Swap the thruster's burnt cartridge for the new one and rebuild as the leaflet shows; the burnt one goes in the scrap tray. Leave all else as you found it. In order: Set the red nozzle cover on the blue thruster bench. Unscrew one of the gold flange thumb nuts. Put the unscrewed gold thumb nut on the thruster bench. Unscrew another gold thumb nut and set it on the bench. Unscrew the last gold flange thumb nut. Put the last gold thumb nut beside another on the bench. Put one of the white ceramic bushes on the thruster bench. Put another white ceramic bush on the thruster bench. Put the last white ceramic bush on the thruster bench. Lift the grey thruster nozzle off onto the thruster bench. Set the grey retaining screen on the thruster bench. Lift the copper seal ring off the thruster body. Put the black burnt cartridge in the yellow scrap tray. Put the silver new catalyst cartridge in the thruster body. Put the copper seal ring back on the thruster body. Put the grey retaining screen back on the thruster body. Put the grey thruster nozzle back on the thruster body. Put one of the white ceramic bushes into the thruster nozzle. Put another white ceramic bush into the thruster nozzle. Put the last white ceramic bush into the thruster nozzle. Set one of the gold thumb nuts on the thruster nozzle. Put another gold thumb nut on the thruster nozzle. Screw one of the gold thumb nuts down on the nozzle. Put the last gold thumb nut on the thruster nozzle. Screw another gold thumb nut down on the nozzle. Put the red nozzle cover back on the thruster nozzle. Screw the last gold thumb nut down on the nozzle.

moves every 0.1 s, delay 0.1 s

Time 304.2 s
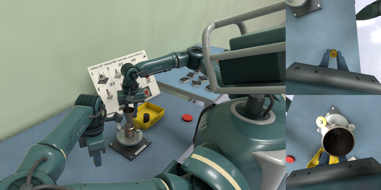C530 R488641435501600499403501477023e558580463 L464635367500600500536501407022e459576292

R499500500500504500500
R499500500500521500492
R499500500500539500500e501493498
R499500500500548501500
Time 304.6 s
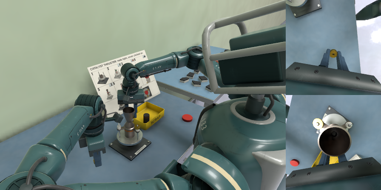C530 R489641435501600499400501497023e558580463 L464635367500600500536501407022e459576292

R499500500500547501500
R499500500499530501500
hold
R499500500500502500500
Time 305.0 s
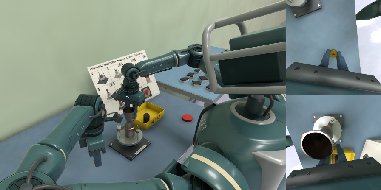C530 R489641435500600499412501548022e558577463 L464635367500600500536501407022e459576292

hold
hold
R500500500
hold
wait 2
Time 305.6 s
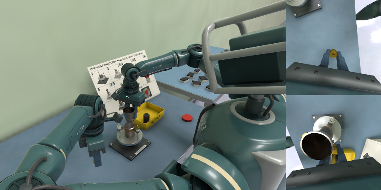C530 R489641435501600499413501549022e558577463 L464635367500600500536501407022e459576292

R500500500500500500514
R500500500500500500511
hold
hold
R500500500500499500500
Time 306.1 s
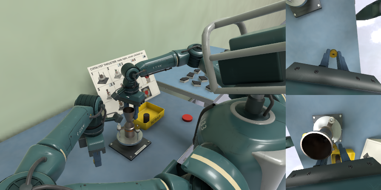C530 R489641435501600499413501549033e558577463 L464635367500600500536501407022e459576292

R499500500500484500500
R499500500500464500500
R499500500500452500500
R500500500500452500500
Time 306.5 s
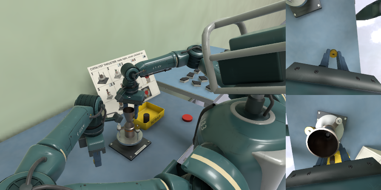C530 R488641435501600499400501508033e558580463 L464635367500600500536501407022e459576292

R500500500500466500500
R500501500500486500500
R500500500
R500500500500500500484
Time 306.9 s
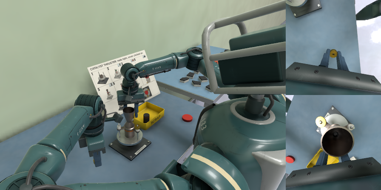C530 R488642435501600499403501478033e558581463 L464635367500600500536501407022e459576292

hold
hold
hold
R499500500500502501500
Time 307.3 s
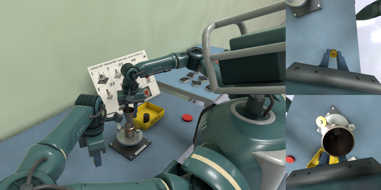C530 R488641435501600499403501477023e558581463 L464635367500600500536501407022e459576292

R499500500500517501500e501494499
R499500500500536500492
R499500499500548500500
R499500499500550500500
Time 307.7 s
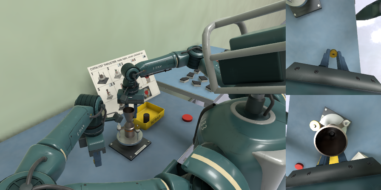C530 R489642435501600499402501519023e558579463 L464635367500600500536501407022e459576292

R499500499500535500500
hold
R499500500500505501500
hold
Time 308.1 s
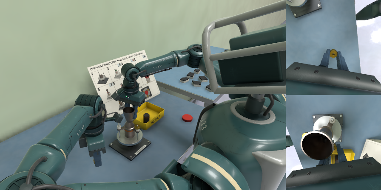C530 R489642435501600499412501548023e558578463 L464635367500600500536501407022e459576292

hold
R499500499500501500515
R499500499500501500511
R499500500
hold
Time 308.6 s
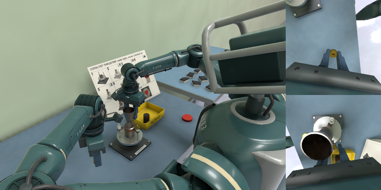C530 R488641435501600499413501549034e558578463 L464635367500600500536501407022e459576292

hold
R501493501
R501483503
R506480507
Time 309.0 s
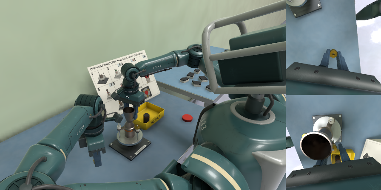C530 R488640435501600499413501549034e559577463 L464635367500600500536501407022e459576292

R513485512
R521492516 L501499508
R528498519e529496515 L502498519
R532503519500498500500 L503497533
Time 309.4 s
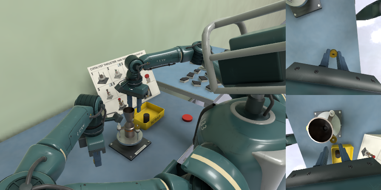C530 R495634441500600499413501549034e568574467 L464635369500600500536501407022e458574296

R532505518500495500500 L505496545
R532506518500490500500 L507496552
R533506518500485500535 L508496554
R533507516500482499500 L509496554e507492553
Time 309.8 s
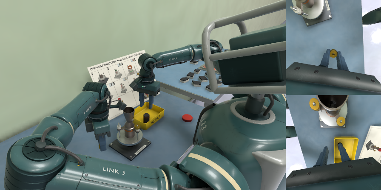C530 R508636449500600499408500539034e582577474 L466633388500600500536500407022e457571317

R533507516500481499500 L510496554
R533508516500481500500 L512496552
R533509515500481500500e535507506 L515498550
R532510515501481499500 L515503540
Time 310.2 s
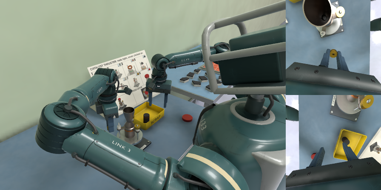C530 R522639455500600499401500513068e597581477 L471632410500600500536500407022e462570339

R532511515501481499500 L513509527
R532512515500481500500 L507509514
R532512514500482500500 L503504505
R532514514500481499500
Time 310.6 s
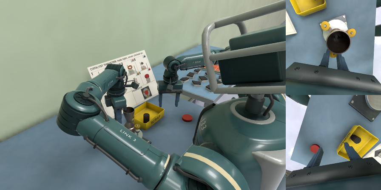C530 R534643461500600499401500488069e607584478 L475634420500600500536500407022e465571346

R532515513500481499500
R531517514500481500500
R530518513500482500500
R528521512501481499500
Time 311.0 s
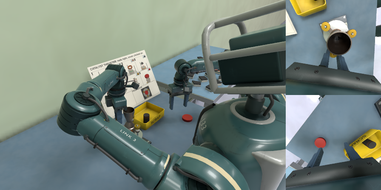C530 R547649467500600499408500461069e622591477 L476634421500600501536501407022e465571346

R526524511501481499500
R521526510500481500500
R517528508500481500500
R511524505501483500500
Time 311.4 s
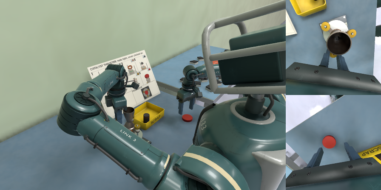C530 R559661472501600499424500435069e634597473 L476634421500600501536501407022e465571346

R505518502501486500500
R501510500500491500500
R500504500
R500501500500499500500
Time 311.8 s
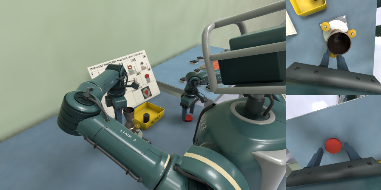C530 R561667473501600500437500422069e635598473 L476634420500600500536501407022e465571346

hold
hold
L500501500
R500502500 L499502499
R500504501 L499503499
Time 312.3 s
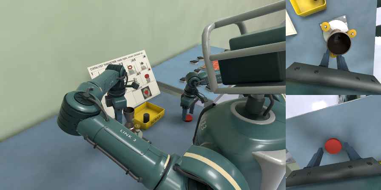C530 R561668473501600500437500422069e635598473 L475635420500600500536501407022e465571346

R500504501 L500504500
R500504501 L500505500
R500504500 L500505500
R500505500 L500505500
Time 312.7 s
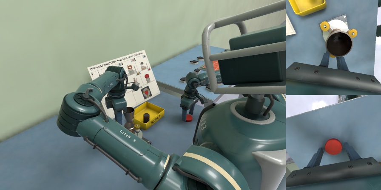C530 R561669473501600500437500422069e635599473 L475637420500600500535500407022e464572346

R500504500 L500505500
R500504500 L500505500
R500504500 L499504500
R500504500 L499504500
